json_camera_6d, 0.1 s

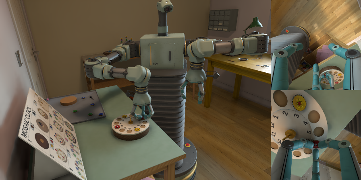R 40 145 998, 6 92 39, 91 -21 36, 15, tips 0 -15 132, 13 8 132, -13 7 132. L 294 36 950, 6 92 39, 24 37 -90, 80, tips 0 48 147, 42 -24 147, -41 -24 146. Base. Camera 1368, -6 -92 -39
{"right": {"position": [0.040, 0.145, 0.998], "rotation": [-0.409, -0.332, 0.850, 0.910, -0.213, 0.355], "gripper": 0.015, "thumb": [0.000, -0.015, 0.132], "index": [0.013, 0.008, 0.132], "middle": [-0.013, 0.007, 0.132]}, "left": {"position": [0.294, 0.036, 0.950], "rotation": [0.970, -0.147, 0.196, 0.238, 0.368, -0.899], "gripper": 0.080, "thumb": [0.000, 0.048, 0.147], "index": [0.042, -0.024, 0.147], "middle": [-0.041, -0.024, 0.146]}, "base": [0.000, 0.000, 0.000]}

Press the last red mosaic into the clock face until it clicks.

{"right": {"position": [0.040, 0.145, 0.998], "rotation": [-0.410, -0.332, 0.850, 0.910, -0.213, 0.356], "gripper": 0.011, "thumb": [0.000, -0.014, 0.133], "index": [0.012, 0.007, 0.132], "middle": [-0.013, 0.007, 0.132]}, "left": {"position": [0.294, 0.035, 0.950], "rotation": [0.969, -0.148, 0.196, 0.238, 0.368, -0.899], "gripper": 0.080, "thumb": [0.000, 0.048, 0.146], "index": [0.041, -0.024, 0.147], "middle": [-0.041, -0.023, 0.146]}, "base": [0.000, 0.000, 0.000]}
